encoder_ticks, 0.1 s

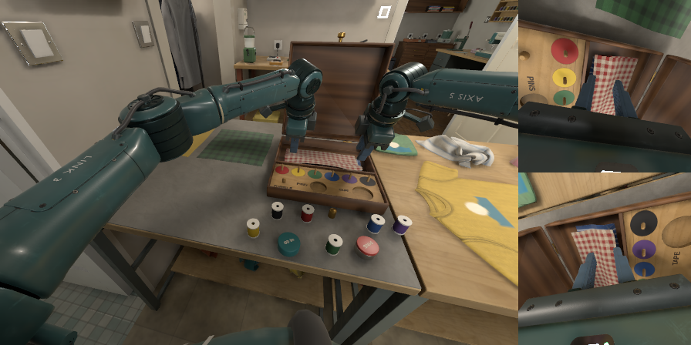R joints 110 25 -113 68 -80 69 132, 638 -168 96, 33 1 -94, -94 1 -33, 29. L joints 95 4 -86 52 77 -84 -42, 641 21 95, 34 1 -94, 94 -1 34, 29. Torso joints 248. Base. Head 12 38. Camera 114 18 389, 77 16 -61, 21 -98 0
3301,2331,761,2826,1137,2831,3550,29,3134,2090,1071,2640,2919,1091,1567,29,248,0,0,2048,2184,2479

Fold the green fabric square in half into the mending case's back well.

3314,2324,770,2809,1152,2861,3535,34,3150,2078,1083,2613,2931,1066,1549,34,248,0,0,2048,2184,2479
